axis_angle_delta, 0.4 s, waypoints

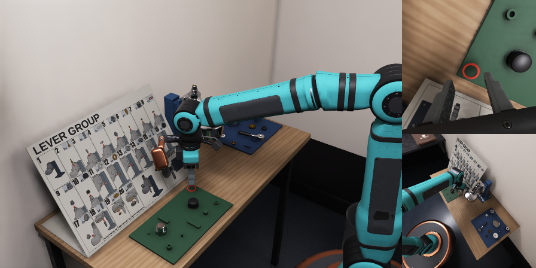R 502 377 59, 1 -1 -100, -87 50 -1, 44. Base. Camera -399 919 906, 70 -45 -55, -55 -84 -1

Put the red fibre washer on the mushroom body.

position: -0.3 0.2 -3.9; rotation: 0.71 0.50 0.50 0.7
base: 0.0 0.0 0.0
